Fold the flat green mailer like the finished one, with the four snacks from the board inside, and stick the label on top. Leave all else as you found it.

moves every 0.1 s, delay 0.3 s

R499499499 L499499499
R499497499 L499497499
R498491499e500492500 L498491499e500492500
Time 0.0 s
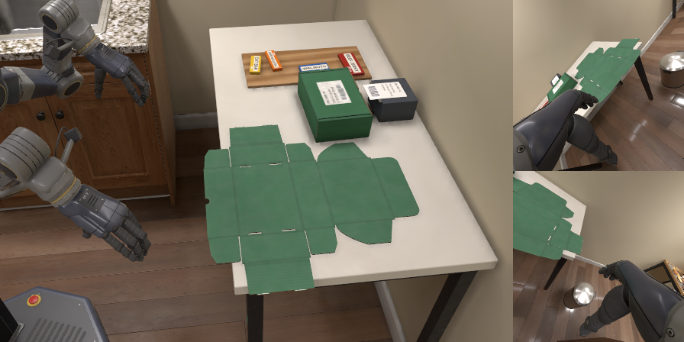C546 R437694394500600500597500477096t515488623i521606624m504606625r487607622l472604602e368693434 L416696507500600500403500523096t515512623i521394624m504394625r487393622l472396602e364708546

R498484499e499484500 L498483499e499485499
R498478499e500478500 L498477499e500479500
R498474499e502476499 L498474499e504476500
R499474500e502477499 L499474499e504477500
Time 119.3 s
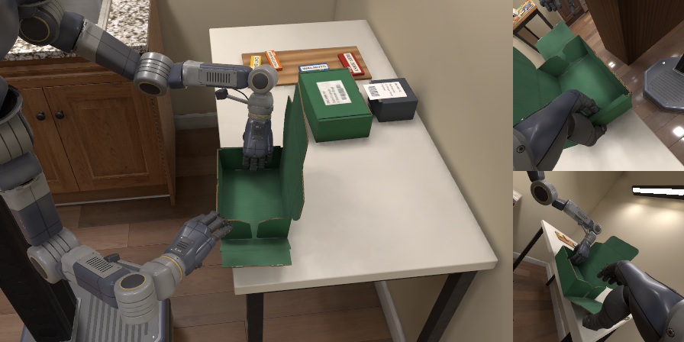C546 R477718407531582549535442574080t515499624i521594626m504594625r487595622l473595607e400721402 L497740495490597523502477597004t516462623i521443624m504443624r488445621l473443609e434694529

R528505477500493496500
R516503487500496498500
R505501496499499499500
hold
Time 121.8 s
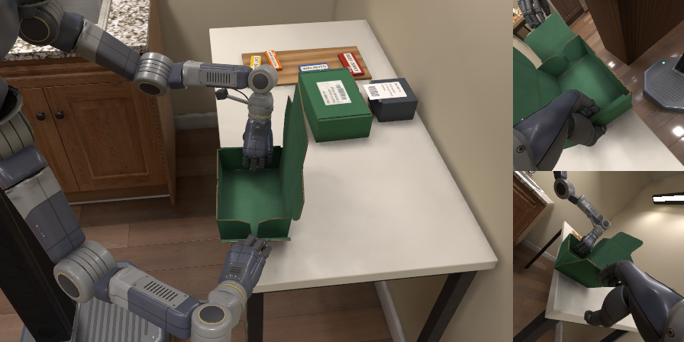C546 R499722400526583549514447583064t515508624i521586626m503587625r487588622l473589609e421709387 L497740495490597523502477597004t516463623i521444624m504444624r488445621l473443609e434694529

R499493532i500499501
R499495532499499500500
R498497532496498501500
R498499532493498501500
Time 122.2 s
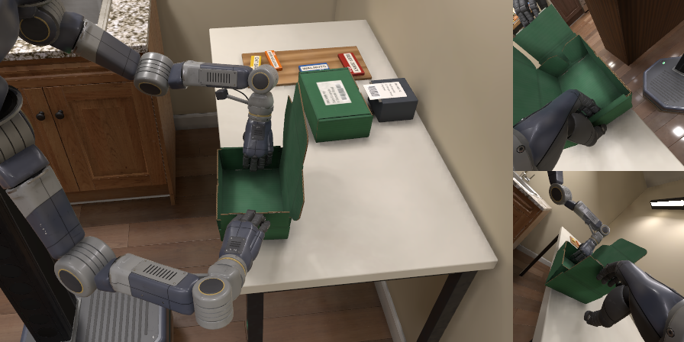C546 R498719413525581553512443581065t515507624i521588625m504587625r487588622l473589609e419712392 L497740495490597523502477597004t516463623i521444624m504444624r488445621l473443609e434694529

R499503532490499501500i500501499
R498508530489500501500
R498510524490500501500i501504499
R499509517492500501500i501506500
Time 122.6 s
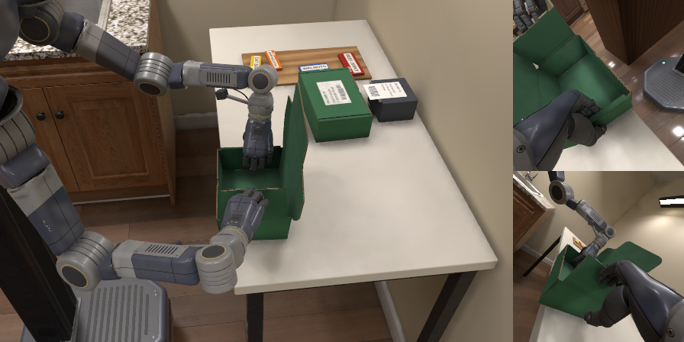C546 R497718427523584549511448585063t515507624i521585626m504587625r487588622l473589609e418714396 L497740495490597523502477597004t516463623i521444624m504444624r488445621l473443609e434694529

R499505510495500501500
R499502504
Ri501503500
hold
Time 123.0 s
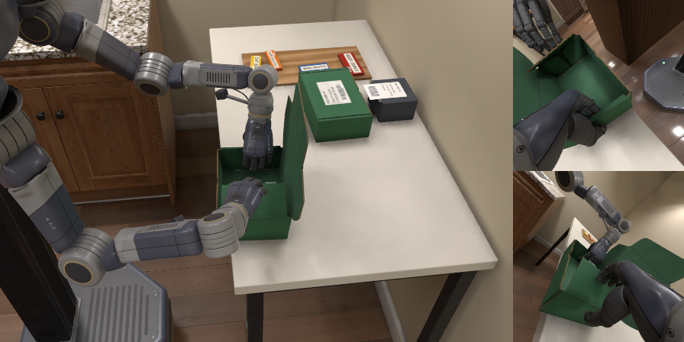C546 R497721436522591536511461591064t515507624i521585625m504587625r487588622l473589609e417715399 L497740495490597523502477597004t516463623i521444624m504444624r488445621l473443609e434694529

R500501501
R500504503497500500500i500501501
R499509505494500500500i500500501
R499515507490500501500
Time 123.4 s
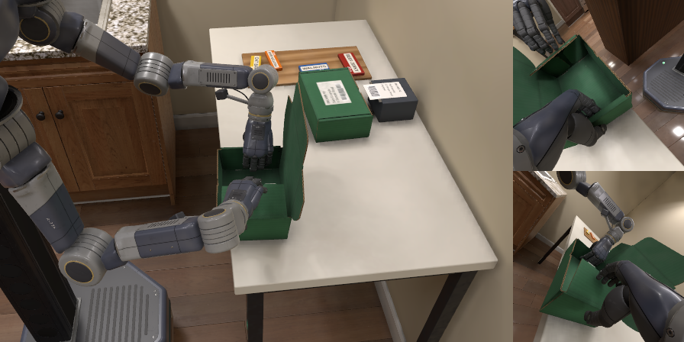C546 R497722437522591535511462592065t515507624i521588625m504587625r487588622l473589609e417715399 L497740495490597523502477597004t516463623i521444624m504444624r488445621l473443609e434694529

R499520506487500502500i500499500
R500521501487500502500
R500519496488500501500i500498500
R500515494491500501500
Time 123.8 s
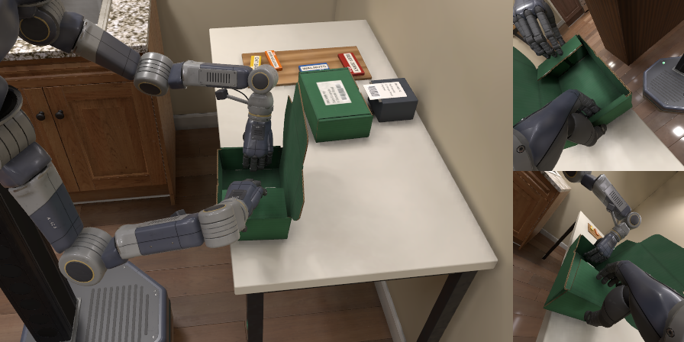C546 R497726438521594527512470595065t515507624i521589626m504587625r487588622l473589609e417716400 L497740495490597523502477597004t516463623i521444624m504444624r488445621l473443609e434694529

R500511494494500501500m499500501
R500506496
Ri500498500
Rm500499500
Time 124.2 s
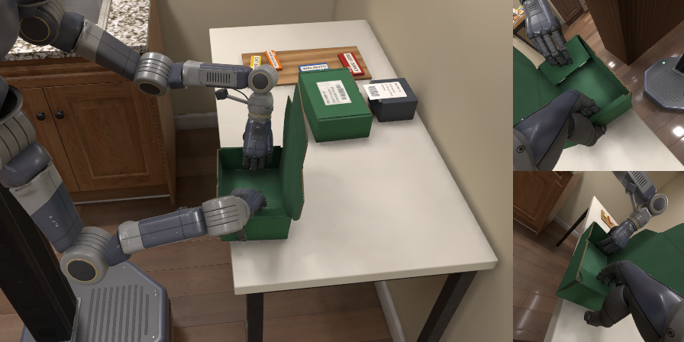C546 R497734436519598511512487598065t515507624i521588626m504587625r487588622l473589609e417716400 L497740495490597523502477597004t516463623i521443624m504444624r488445621l473443609e434694529

hold
Rt500504500i500501500r500496500l500497500
R502500500499499501500t500512500r500488500l500489500
R505500501498497503500t500501500i500500499r500495500l500495500
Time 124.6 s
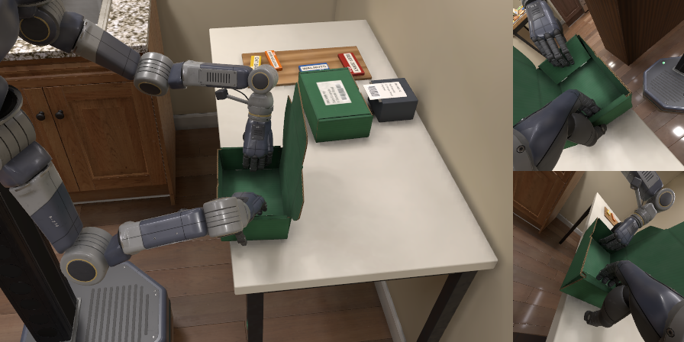C546 R497735435519598509512489599065t515507624i521587626m503588626r487588622l473589609e417716400 L497740495490597523502477597004t516463623i521443624m504444624r488445621l473443609e434694529

R507500502497496504500t500504500i500496500m500498500r500499500l499500500
R509500501497495505500t500504500i500493500m500495500r500499499l499501500
R510500501497494506500r500499500l500499500
R511500502497494506500t500505499i500495500m500495499r500499500l500497500
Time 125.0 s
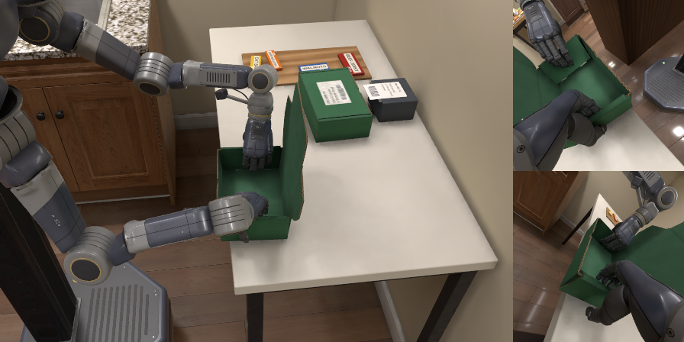C546 R498735435516599507509491599059t515513625i521587625m504587625r487583622l473582609e420714399 L497740495490597523502477597004t516463623i521443624m504444624r488445621l473443609e434694529

R510500502496494506500t500504499i500494500m500495499r500499500l500496500
R509500502496495505500t500504500m500495500l500496500
R508500501497496504500t500503500i499494500l500497500
R506499501498497503500t500503500i499495500m500496500r500499500l500497500
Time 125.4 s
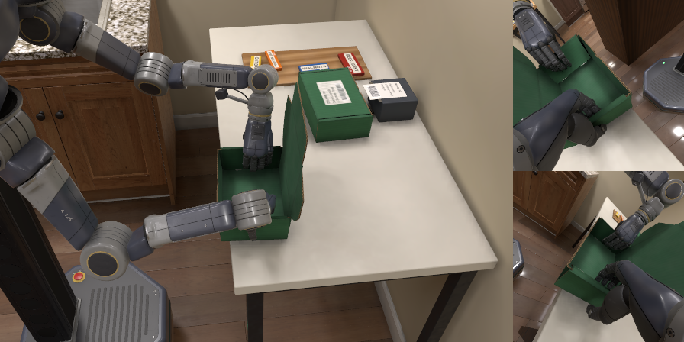C546 R502736436506600504500496600049t515519624i521583625m504583625r487582622l472581609e429708398 L497740495490597523502477597004t516463623i521443624m504444624r488445621l473443609e434694529

Rt500503500i499494500m500496500l500497500
Rt500503499i500494499m500496499l500497500
Rt500503499i500494499m500496499r500499500l500497500
R500500500500500500500i500494499m500496499l500497500
